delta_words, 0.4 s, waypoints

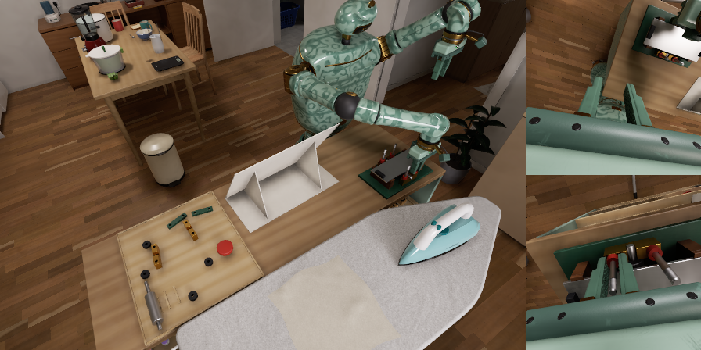R 533 831 797, 0 100 1, -85 0 -52, 16. L 609 556 1012, -1 100 0, -82 -1 -58, 32. Base. Camera 889, -5 72 69, 100 6 0

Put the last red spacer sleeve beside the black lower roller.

R right 0 tipaway 0 open 10 L right 0 B500499500
